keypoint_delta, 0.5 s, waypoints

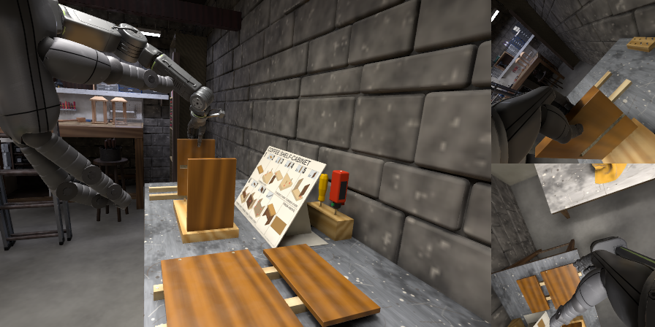R -84 26 219, 59 42 69, -27 91 -32, 81, tips 13 -10 103, 18 89 104, 3 90 105, -11 90 102, -24 88 86. L -182 137 1093, -6 100 0, 27 2 -96, 11, tips 13 -29 104, 18 -53 105, 3 -52 106, -11 -52 102, -23 -68 92. Base. Camera 406, 1 19 98, 100 -5 0

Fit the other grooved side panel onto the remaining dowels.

R500500500500500500500500499 L499508500497500510502501489t500481492i499509497m500508497r500501500l500500500 B500500500
